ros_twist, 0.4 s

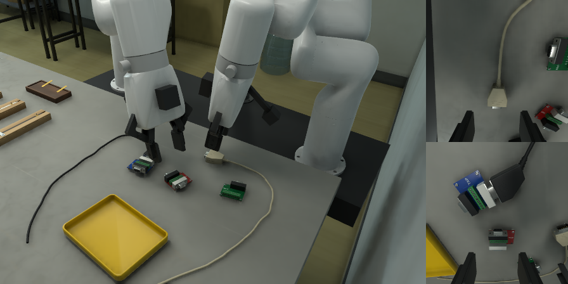R 392 108 883, 7 31 -95, -97 25 1, 49. L 282 157 875, 5 -15 -99, 96 28 0, 53. Camera 819 479 1297, -69 -43 -58, -56 83 5

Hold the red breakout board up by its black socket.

right_twist: {linear: {x: 0.001, y: -0.001, z: -0.009}, angular: {x: 0.00, y: 0.00, z: 0.00}}
right_gripper: {position: 0.049}
left_twist: {linear: {x: 0.000, y: 0.000, z: 0.000}, angular: {x: 0.00, y: 0.00, z: 0.00}}
left_gripper: {position: 0.053}
